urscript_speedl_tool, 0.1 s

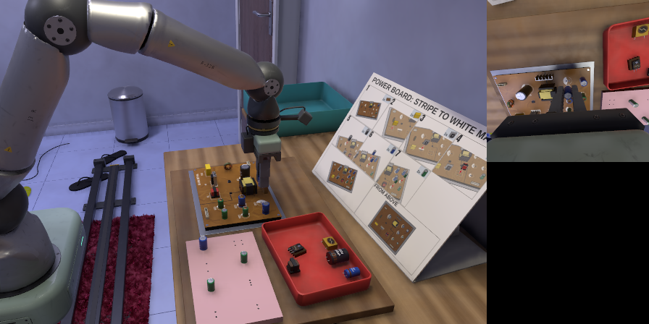R 36 466 745, 0 100 0, 21 0 -98, 15. Base. Camera 561, -1 49 87, 100 1 0

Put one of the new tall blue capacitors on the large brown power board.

speedl(in_tool([0.000, 0.000, 0.000, 0.00, 0.00, 0.00]), a=5)
rq_move(224)
set_base([0.000, 0.000, 0.00])
